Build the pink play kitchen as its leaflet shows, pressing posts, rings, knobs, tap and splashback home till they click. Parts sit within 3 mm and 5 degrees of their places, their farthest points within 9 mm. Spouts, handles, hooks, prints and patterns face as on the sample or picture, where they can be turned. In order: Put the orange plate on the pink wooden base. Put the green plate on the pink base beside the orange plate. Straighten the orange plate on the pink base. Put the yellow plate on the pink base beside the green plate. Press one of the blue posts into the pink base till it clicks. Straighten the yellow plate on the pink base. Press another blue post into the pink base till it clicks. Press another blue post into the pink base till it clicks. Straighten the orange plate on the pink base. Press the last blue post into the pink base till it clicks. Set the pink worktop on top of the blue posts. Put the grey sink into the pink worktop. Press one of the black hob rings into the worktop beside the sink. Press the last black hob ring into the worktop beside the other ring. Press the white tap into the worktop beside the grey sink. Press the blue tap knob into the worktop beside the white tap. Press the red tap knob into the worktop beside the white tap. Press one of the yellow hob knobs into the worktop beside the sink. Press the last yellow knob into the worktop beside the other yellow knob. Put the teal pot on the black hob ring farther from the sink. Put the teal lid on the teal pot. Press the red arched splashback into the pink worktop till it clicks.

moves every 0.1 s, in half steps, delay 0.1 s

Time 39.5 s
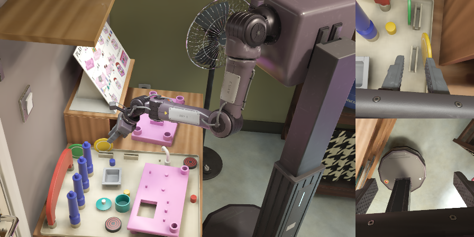C539 R600693657500600500585500553110e672609660 L447779559442582501500499600030e552708511

L419508490498492502500
L443504496498494500500
L470502497500496500500
L490498497
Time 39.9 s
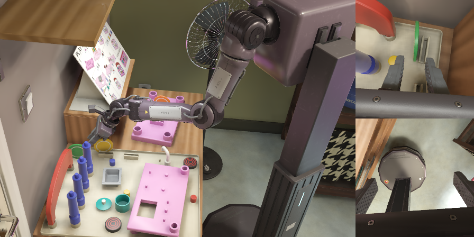C539 R600693657500600500585500553110e672609660 L429781556442581496494500600030e538707520

hold
hold
hold
hold
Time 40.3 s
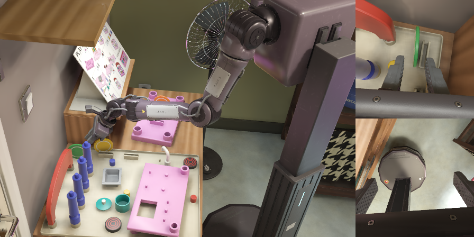C539 R600693657500600500585500553110e672609660 L427781556441581496493500600030e537707521

hold
L502500502
hold
hold
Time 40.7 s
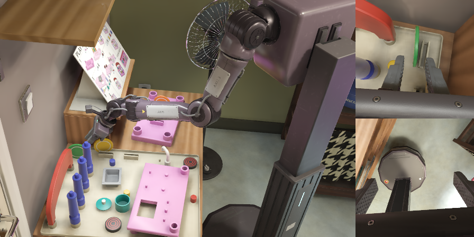C539 R600693657500600500585500553110e672609660 L427782556441581496493500600030e537707521

hold
L492508501
L480522500500498500500
L472536499
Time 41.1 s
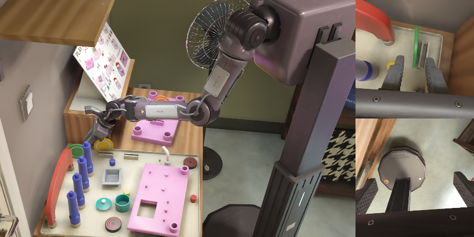C539 R600693657500600500585500553110e672609660 L426783556441581496493500600030e536706522

L468544497
L474534497
L486520497
L496508498
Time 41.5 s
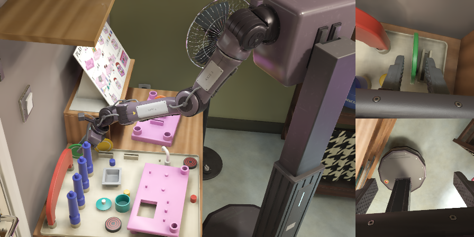C539 R600693657500600500585500553110e672609660 L419792556442581496492500600030e527703530

hold
hold
L504496498500500500470
hold
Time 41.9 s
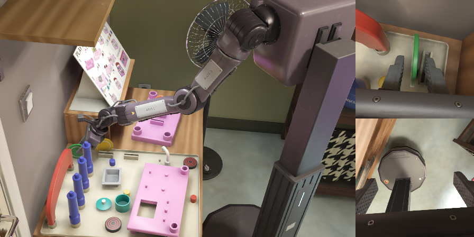C539 R600693657500600500585500553110e672609660 L419793556442581496492500600030e525702531

hold
hold
hold
hold
hold
